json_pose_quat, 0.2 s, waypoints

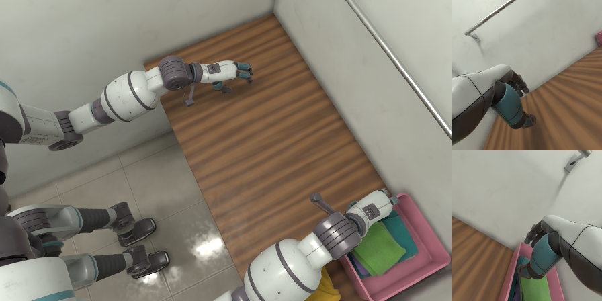R 829 -305 216, 32 0 -95, 95 0 32, 60, tips 21 17 153, 30 98 154, 5 98 155. L 692 256 142, 48 -7 -87, -87 11 -49, 60, tips 21 -18 153, 30 -98 155, 6 -98 154. Base. Camera 396 -269 1148, 14 30 -94, 90 -43 0
{"right": {"position": [0.829, -0.305, 0.216], "rotation": [0.115, 0.700, 0.696, 0.112], "gripper": 0.060, "thumb": [0.021, 0.017, 0.153], "index": [0.030, 0.098, 0.154], "middle": [0.005, 0.098, 0.155]}, "left": {"position": [0.692, 0.256, 0.142], "rotation": [0.164, -0.638, 0.728, -0.190], "gripper": 0.060, "thumb": [0.021, -0.018, 0.153], "index": [0.030, -0.098, 0.155], "middle": [0.006, -0.098, 0.154]}, "base": [0.000, 0.000, 0.000]}

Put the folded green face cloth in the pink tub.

{"right": {"position": [0.803, -0.280, 0.217], "rotation": [0.124, 0.695, 0.697, 0.125], "thumb": [0.022, 0.018, 0.153]}, "left": {"position": [0.692, 0.256, 0.143], "rotation": [0.164, -0.639, 0.728, -0.189]}}
